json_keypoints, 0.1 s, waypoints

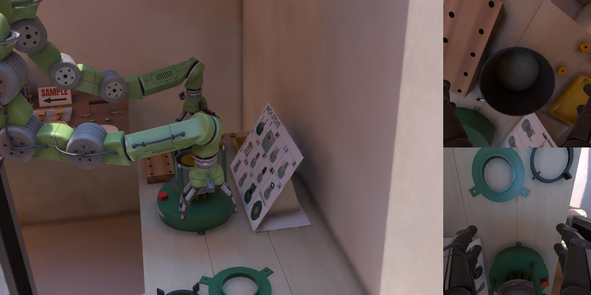R 570 -271 189, 0 0 -100, -100 -4 0, 126, tips 19 -72 147, 18 71 147, -18 71 147, -18 -71 147. L 610 341 129, 0 0 -100, 86 50 0, 126, tips 18 101 128, 18 -102 129, -18 -102 129, -18 102 129. Base. Camera 433 -1443 1034, 13 87 -48, 99 -17 -2
{"right": {"points": [570.4, -271.3, 308.6, 643.4, -268.3, 188.6, 497.4, -273.9, 188.6], "thumb": [18.6, -72.0, 146.7], "index": [18.4, 71.3, 146.9], "middle": [-18.4, 71.4, 146.5], "ring": [-18.4, -71.1, 147.1]}, "left": {"points": [610.2, 341.5, 249.5, 673.5, 378.1, 129.5, 547.3, 304.5, 129.4], "thumb": [18.0, 100.8, 127.5], "index": [18.4, -102.0, 128.9], "middle": [-18.4, -102.0, 128.8], "ring": [-18.4, 101.9, 128.8]}, "base": [0.0, 0.0, 0.000]}

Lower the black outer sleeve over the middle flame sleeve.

{"right": {"points": [570.6, -270.4, 309.1, 643.9, -268.9, 189.2, 497.8, -272.2, 188.9], "thumb": [18.6, -72.0, 147.2], "index": [18.4, 71.5, 147.4], "middle": [-18.4, 71.5, 146.4], "ring": [-18.4, -70.9, 147.5]}, "left": {"points": [609.4, 341.1, 234.5, 672.7, 377.6, 114.5, 546.5, 304.1, 114.4], "thumb": [18.0, 89.8, 136.5], "index": [18.4, -90.0, 136.9], "middle": [-18.4, -90.0, 136.7], "ring": [-18.4, 89.9, 136.8]}, "base": [0.0, -0.2, 0.001]}
